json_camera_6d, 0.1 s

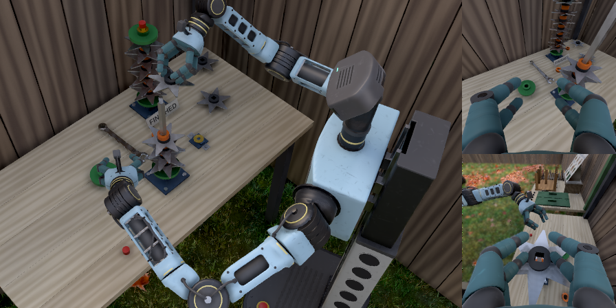R -166 -218 1421, -50 86 -7, -83 -46 31, 28, tips 19 -22 131, 19 22 131, -19 25 132, -19 -24 131. L -304 31 1435, -22 -37 90, 97 -14 18, 53, tips 19 35 131, 19 -35 131, -19 -35 131, -19 35 131. Base. Camera 1429, 5 -61 -79
{"right": {"position": [-0.166, -0.218, 1.421], "rotation": [-0.233, -0.212, -0.949, -0.833, -0.461, 0.307], "gripper": 0.028, "thumb": [0.019, -0.022, 0.131], "index": [0.019, 0.022, 0.131], "middle": [-0.019, 0.025, 0.132], "ring": [-0.019, -0.024, 0.131]}, "left": {"position": [-0.304, 0.031, 1.435], "rotation": [-0.064, -0.919, -0.390, 0.973, -0.144, 0.180], "gripper": 0.053, "thumb": [0.019, 0.035, 0.131], "index": [0.019, -0.035, 0.131], "middle": [-0.019, -0.035, 0.131], "ring": [-0.019, 0.035, 0.131]}, "base": [0.000, 0.000, 0.000]}

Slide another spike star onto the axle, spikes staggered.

{"right": {"position": [-0.189, -0.191, 1.400], "rotation": [-0.231, -0.212, -0.949, -0.831, -0.464, 0.306], "gripper": 0.028, "thumb": [0.019, -0.022, 0.131], "index": [0.019, 0.023, 0.130], "middle": [-0.019, -0.004, 0.121], "ring": [-0.019, 0.003, 0.120]}, "left": {"position": [-0.304, 0.031, 1.435], "rotation": [-0.064, -0.918, -0.391, 0.973, -0.144, 0.180], "gripper": 0.053, "thumb": [0.019, 0.035, 0.131], "index": [0.019, -0.035, 0.131], "middle": [-0.019, -0.035, 0.131], "ring": [-0.019, 0.035, 0.131]}, "base": [0.000, 0.000, 0.000]}
